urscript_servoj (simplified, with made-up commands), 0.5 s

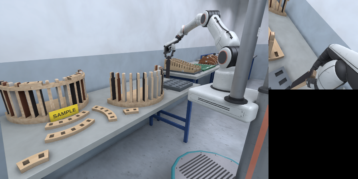R joints 26 43 57 15 81 -103, 763 -196 259, 2 0 -100, 74 67 1, 7, tips 21 47 176, 23 86 178, 9 64 90, -14 61 80, -31 60 72. Torso joints 531. Base. Camera -341 849 402, 83 -47 -31, -50 -87 -2
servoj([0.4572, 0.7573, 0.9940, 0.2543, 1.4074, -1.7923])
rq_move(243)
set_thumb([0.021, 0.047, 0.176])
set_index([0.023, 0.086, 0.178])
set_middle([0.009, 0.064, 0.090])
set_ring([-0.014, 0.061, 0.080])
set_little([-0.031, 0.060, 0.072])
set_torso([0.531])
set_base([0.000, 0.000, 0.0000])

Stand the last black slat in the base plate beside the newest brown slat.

servoj([0.3541, 0.7923, 0.9401, 0.1809, 1.6335, -2.0810])
rq_move(255)
set_thumb([0.023, 0.069, 0.169])
set_index([0.026, 0.064, 0.170])
set_middle([0.009, 0.064, 0.089])
set_ring([-0.014, 0.061, 0.079])
set_base([0.000, 0.000, 0.0001])
